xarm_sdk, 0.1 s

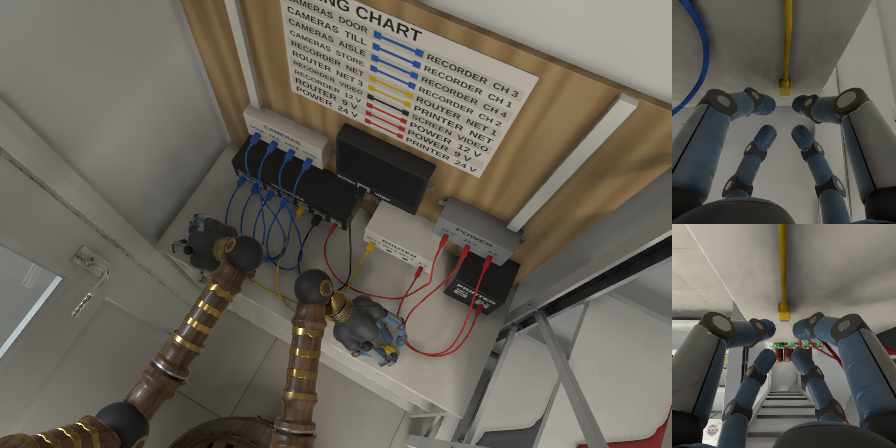R 621 -201 53, 2 -70 -72, 72 -49 49, 33, tips 0 -27 179, 26 1 179, 1 26 179, -26 0 179. L 617 358 53, 3 69 -72, -73 -48 -49, 33, tips 0 27 179, 27 0 179, 0 -27 179, -26 0 179. Base. Camera 409 -166 1264, 33 17 -93, 48 -88 0
right.set_servo_cartesian([621.1, -200.9, 52.7, 145.6, 29.6, 37.2])
right.set_gripper_position(143)
right.move_thumb(0.0, -26.7, 179.1)
right.move_index(26.3, 0.7, 178.6)
right.move_middle(0.5, 25.8, 178.6)
right.move_ring(-26.4, -0.5, 178.6)
left.set_servo_cartesian([617.4, 357.8, 52.9, -145.6, 29.5, -38.0])
left.set_gripper_position(146)
left.move_thumb(0.0, 26.5, 178.8)
left.move_index(26.7, 0.2, 178.6)
left.move_middle(0.0, -26.5, 178.8)
left.move_ring(-26.4, 0.2, 178.6)
base.move(0.0, 0.0, 0.0)

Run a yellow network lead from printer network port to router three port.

right.set_servo_cartesian([621.9, -206.3, 34.8, 146.1, 29.5, 37.9])
right.set_gripper_position(144)
right.move_thumb(0.0, -26.5, 178.2)
right.move_index(26.3, 1.2, 177.9)
right.move_middle(0.3, 25.6, 178.2)
right.move_ring(-26.3, -0.6, 178.5)
left.set_servo_cartesian([616.1, 362.5, 35.0, -145.7, 29.5, -38.5])
left.set_gripper_position(148)
left.move_index(27.1, 0.4, 179.4)
left.move_middle(0.0, -26.4, 178.9)
left.move_ring(-26.5, 0.2, 178.6)
